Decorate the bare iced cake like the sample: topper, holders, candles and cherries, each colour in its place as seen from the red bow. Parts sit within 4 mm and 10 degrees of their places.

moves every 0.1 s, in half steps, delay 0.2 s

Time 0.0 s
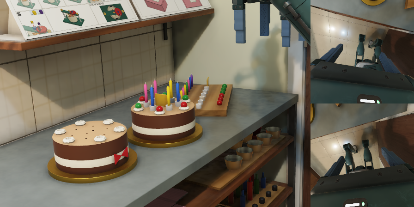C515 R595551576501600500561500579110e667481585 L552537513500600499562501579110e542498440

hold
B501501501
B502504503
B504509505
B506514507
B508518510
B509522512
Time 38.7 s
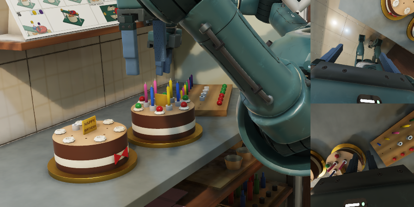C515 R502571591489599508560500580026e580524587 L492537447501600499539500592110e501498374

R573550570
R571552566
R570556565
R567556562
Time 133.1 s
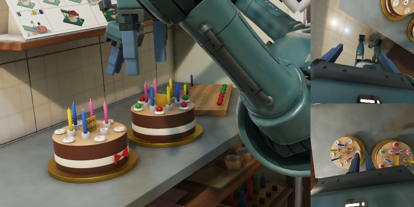C515 R469555534465592517544501590016e551510567 L492537447501600499539500592110e501498374

R549518601498510492500e558528546
R551520600497510490500e556530541
R551522600495510491500e554530534
R549524601495510491500e554532530
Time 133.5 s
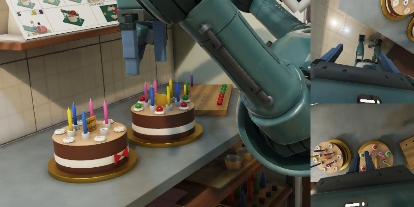C515 R480558556470594516549501587016e564515578 L492537447501600499539500592110e501498374

R548524599495510491500e550532526
R550526598496508493500e548532522
R550528598496508493500e546530519
R550530598496508493500e542530516
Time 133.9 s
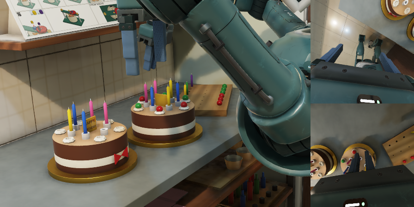C515 R491563577477596514555501584016e576522585 L492537447501600499539500592110e501498374

R547532597497506495500e539530513
R547536597498504496500e540530511
R548538595
R548540595
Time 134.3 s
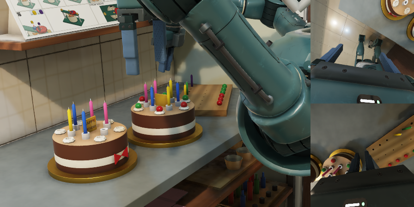C515 R502570599482598512559501581016e586529589 L492537447500600499539500592110e501498374

R547546593
R545550589
R537546573
R526536549
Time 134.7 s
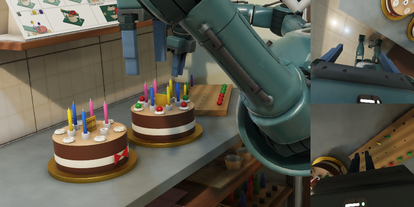C515 R513579619483598512560501580016e593536591 L492537447500600499539500592110e501498374

R515522528
R505510513
R500502504
R500500500
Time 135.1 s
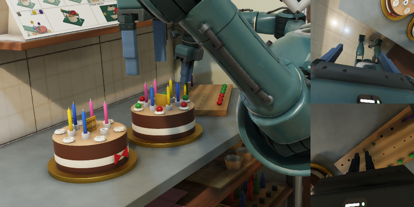C515 R519587631483598512560501580016e595540591 L492537447500600499539500592110e501498374

hold
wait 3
R498514501
R496528502e494496501
R495534503e496500500
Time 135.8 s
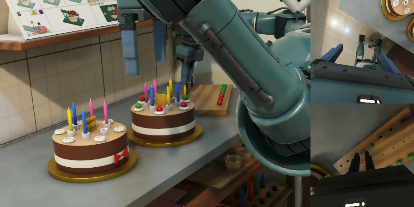C515 R519587632483598512560500580016e595540591 L492537447500600499539501592110e501498374

R495528503
R498520501
hold
R500500500
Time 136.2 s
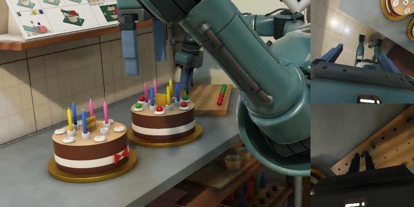C515 R518594632483598512560500580016e594540591 L492537447500600499539501592110e501498374

R500500500500500500497
hold
R500500500500500500497
hold
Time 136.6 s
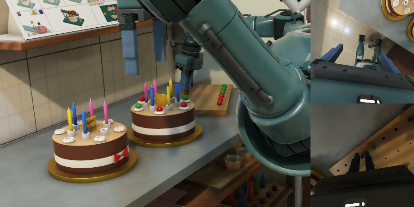C515 R518595632483598512560500580013e594541591 L492537447500600499539501592110e501498374

R500500500500500500497
hold
hold
hold
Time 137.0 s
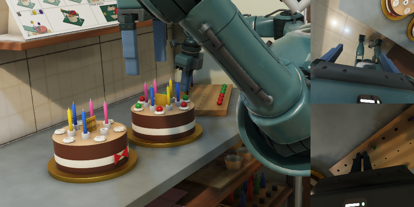C515 R518595632483598512560500580007e594541591 L492537447500600499539501592110e501498374

R500500500500500500497
hold
hold
R500482500
R499464498
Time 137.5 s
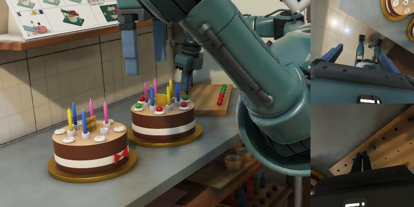C515 R518595632483598512560500580006e594541591 L492537447500600499539501592110e501498374

R493450488
R489444474
R479438452
R472432434
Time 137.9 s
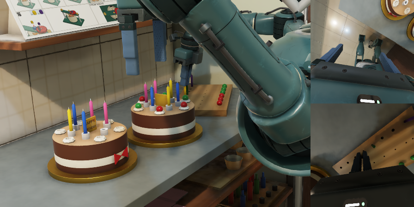C515 R518588631483598512560500580006e594539591 L492537447500600499539501592110e501498374

R468432422e487468493
R467434416e482462491
R467440411
R467446409
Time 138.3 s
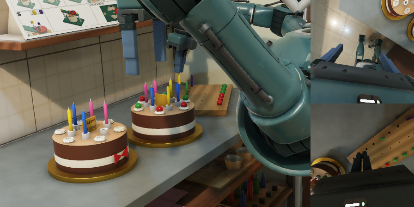C515 R512574618483598512560500580006e592534590 L492537447501600499539501592110e501498375

R466450407
R466454405
R465460403e461460482
R464466402e459458479
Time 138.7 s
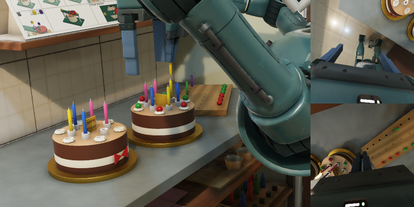C515 R505562598483598513560500580006e586527588 L492537447500600499539501592110e501498375

R465472399e456462476
R465478399e452464473
R464484397
R464490397500500500500
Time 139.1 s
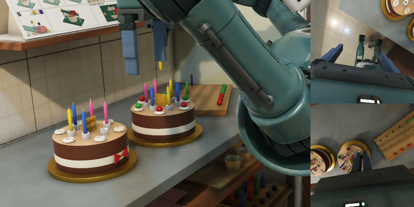C515 R497554577483598513560500580006e577519584 L492537447500600499539501592110e501498375

R463498395
R461504396e441472457
R459510397e441474452
R458516400e438482451
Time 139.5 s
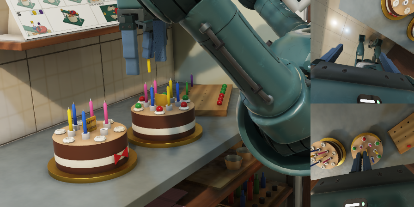C515 R489551554484598513560499580006e565512577 L492537447500600499539501592110e501498375

R456524401e435490451
R456530404e435494446
R453536407e435500442
R452540410e435508437
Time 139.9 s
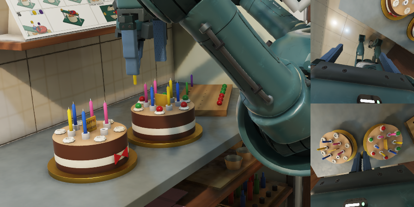C515 R480555532484598513560499580006e551508566 L492537447500600499539501592110e501498374

R450544414e436516434
R449544421e441520436
R460536442e455518449
R472524465e473514467
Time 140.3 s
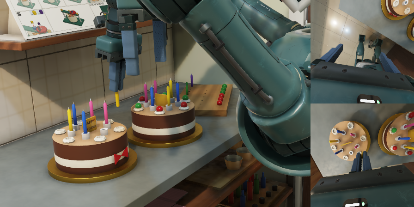C515 R469563512484598513560499580006e537509552 L492537447500600499539501592110e501498375

R484512483
R494504494
R499500498
hold
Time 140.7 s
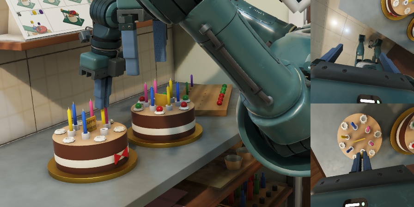C515 R462569503484598513560500580006e530512543 L492537447501600499539501592110e501498375

hold
R500508500
R501516502
R501518502
R500516500
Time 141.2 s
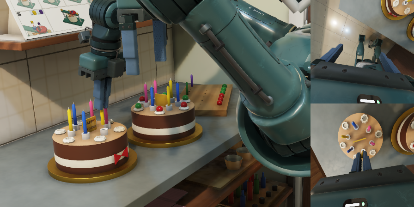C515 R462570503483598513560500580006e529513543 L492537447500600499539501592110e501498375

R500514500
R500512500
R500508500
hold
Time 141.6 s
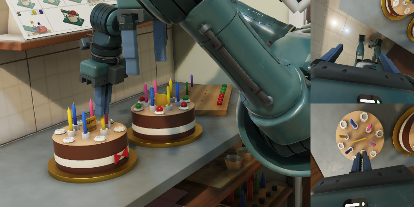C515 R462573503483598513560500580006e529514544 L492537447500600499539501592110e501498375

hold
hold
R500498500500500500511
hold
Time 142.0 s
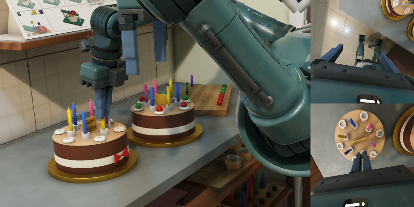C515 R462575503483598513560500580006e529515544 L492537447500600499539501592110e501498375

hold
hold
R500490500
R500470500
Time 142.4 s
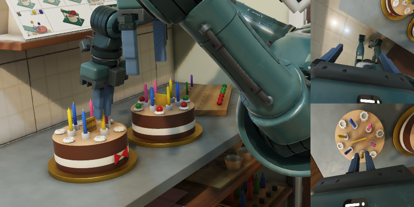C515 R462574503483598513560500580017e529515544 L492537447500600499539501592110e501498375

R506446508
R513424520e524466507
R523424544e536466526
R537442569e550476551
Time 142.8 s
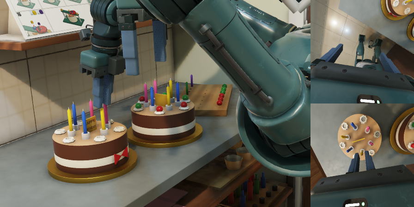C515 R463566504483598513560500580017e530512544 L492537447501600499539500592110e501498375

R545468589e559488568
R550484598e563498575
R552496599e565508576
R552502599499502498500e567514571
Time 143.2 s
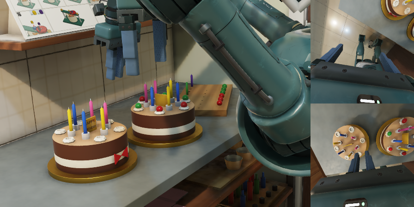C515 R471555520483598512560500580017e540507554 L492537447501600499539500592110e501498374

R551508600499504498504e568518564
R551510600498504496500e568522559
R552514599498504496503e568526555
R552516599498506496500e567530550
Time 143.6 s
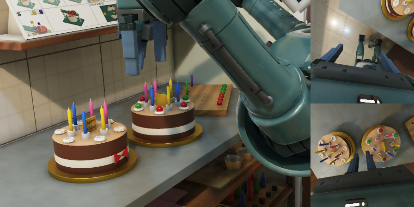C515 R483556542484598512561501579021e555510570 L492537447501600499539500592110e501498374

R554518598498506496500e568532543
R553520596498506496500
R555522595498506496500
R555524595500506496500
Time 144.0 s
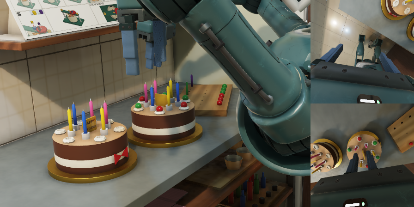C515 R495559563486599510564501577024e570516581 L492537447501600499539500592110e501498374

R554524594498506496500
R556526593498506496500e559532517
R558528592498506496500
R559528591498506496500
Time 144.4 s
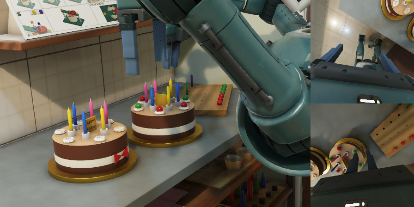C515 R507565584489599509568501574024e584525587 L492537447501600499539500592110e501498374

R561532590498506496500
R560534588498506496500
R561536585498506496500
R565538583499506498500
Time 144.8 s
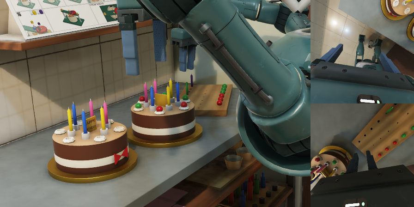C515 R520571603492599508571500571024e596533590 L492537447501600499539500592110e501498374

R567540580499506498500
R568544577499506498500
R568548573498504496500
R571550566498504496500
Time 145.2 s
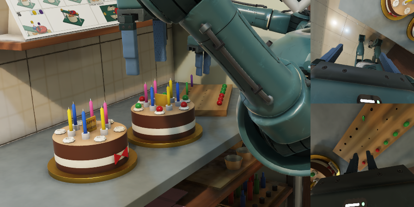C515 R534580621494600506574501568024e605541590 L492537447500600499539500592110e501498374

R562546553
R546534535
R527520517
R511510508
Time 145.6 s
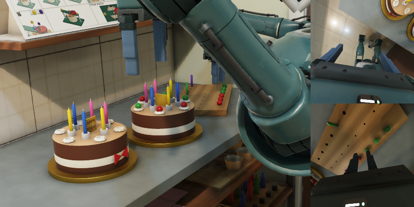C515 R549590634495600505575500566024e611547589 L492537447500600499539501592110e501498374

hold
R500500500
hold
hold
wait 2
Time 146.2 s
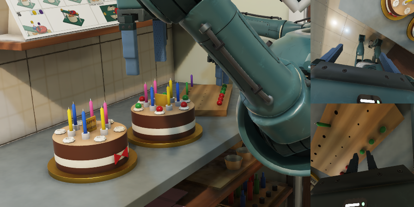C515 R551592636495600505575500566024e613549589 L492537447500600499539501592110e501498374

R499500498
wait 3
R500514500
R500530500
R500536500
